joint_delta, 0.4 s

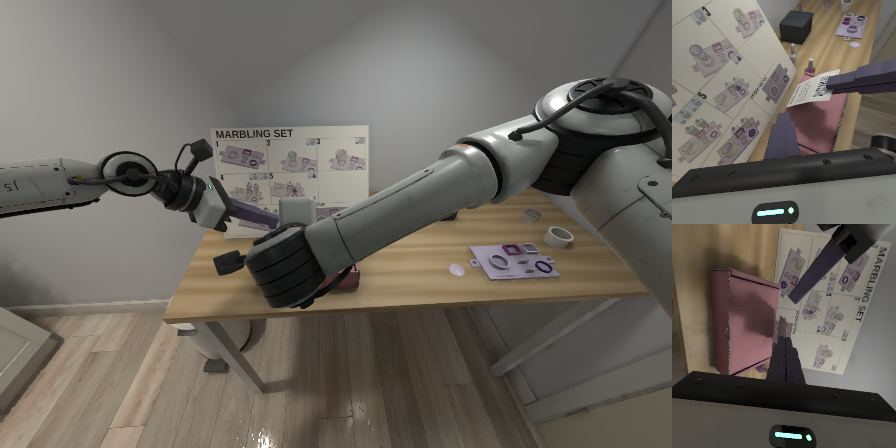R joints 103 5 -105 114 -135 93 24, 505 28 161, 82 -1 -57, 57 -1 82, 0. L joints 108 50 -118 100 -61 31 -26, 566 114 136, 37 -62 -69, -86 -51 1, 0. Torso joints 262. Base. Head -4 42. Camera 153 -6 488, 74 -5 -67, -7 -100 0

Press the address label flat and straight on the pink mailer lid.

R471486470502467504531499 L513450469510451452581501 B500500500 E499500
